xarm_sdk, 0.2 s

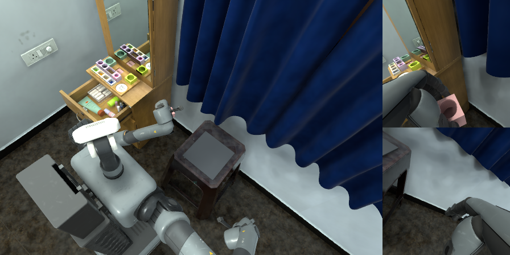R 338 -469 131, 0 0 -100, 97 -25 0, 96, tips 17 -13 122, 29 106 123, 6 107 125, -18 107 121. L 505 187 232, 34 -12 -93, -35 -94 -1, 42, tips 17 -16 124, 26 -74 125, 6 -74 125, -13 -42 56. Base. Camera -47 -330 1365, 43 28 -86, 68 -72 11
right.set_servo_cartesian([338.5, -468.7, 131.4, -179.7, -0.2, 75.6])
right.set_gripper_position(850)
right.move_thumb(16.8, -12.7, 121.9)
right.move_index(29.1, 106.0, 123.5)
right.move_middle(5.6, 107.0, 124.6)
right.move_ring(-18.0, 106.8, 121.1)
left.set_servo_cartesian([504.9, 187.2, 231.5, -179.4, -21.1, -20.5])
left.set_gripper_position(368)
left.move_thumb(16.6, -15.8, 123.7)
left.move_index(26.0, -73.9, 124.6)
left.move_middle(5.6, -73.9, 124.9)
left.move_ring(-13.5, -41.8, 56.4)
base.move(0.0, 0.0, 0.0)

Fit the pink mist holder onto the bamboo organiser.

right.set_servo_cartesian([338.4, -468.8, 131.6, -179.7, -0.2, 75.6])
left.set_servo_cartesian([501.4, 237.2, 243.7, -178.8, -20.7, -18.4])
left.set_gripper_position(238)
left.move_thumb(17.6, -27.1, 122.5)
left.move_index(25.1, -68.8, 123.9)
left.move_middle(5.6, -67.9, 123.5)
left.move_ring(-13.3, -41.5, 57.1)
base.move(0.2, 0.0, 0.0)
